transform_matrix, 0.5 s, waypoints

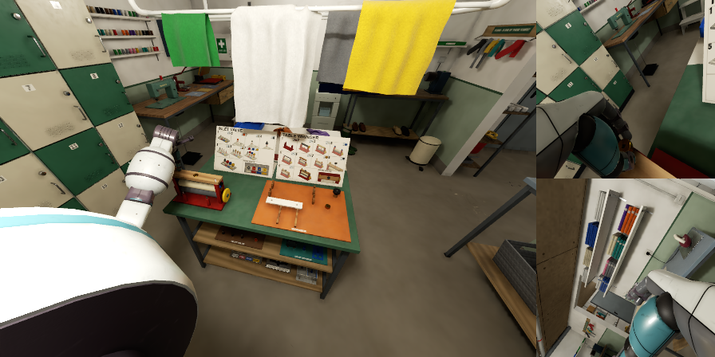R 396 -562 411, 91 39 15, 39 -92 3, 119, tips 21 -14 152, 30 130 154, 6 130 155. L 465 929 190, -2 1 -100, -19 -98 0, 18, tips 22 -40 153, 30 -79 154, 6 -78 153. Base. Head 37 39. Camera 134 52 749, 62 47 -63, 61 -79 0
right matrix: -0.150 0.388 0.909 0.396 -0.027 -0.921 0.389 -0.562 0.988 0.034 0.148 0.411; gripper: 0.119; thumb: 0.021 -0.014 0.152; index: 0.030 0.130 0.154; middle: 0.006 0.130 0.155
left matrix: 0.982 -0.190 -0.018 0.465 -0.190 -0.982 0.007 0.929 -0.019 -0.003 -1.000 0.190; gripper: 0.018; thumb: 0.022 -0.040 0.153; index: 0.030 -0.079 0.154; middle: 0.006 -0.078 0.153
base: 0.000 0.000 0.000
head: 0.653 0.679

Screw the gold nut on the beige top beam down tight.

right matrix: -0.150 0.388 0.910 0.396 -0.026 -0.921 0.388 -0.562 0.988 0.034 0.149 0.411
left matrix: 0.354 -0.935 -0.009 0.462 -0.935 -0.354 0.005 0.928 -0.008 0.007 -1.000 0.192; gripper: 0.003; thumb: 0.022 -0.056 0.147; index: 0.029 -0.067 0.151; middle: 0.006 -0.073 0.151
head: 0.651 0.679
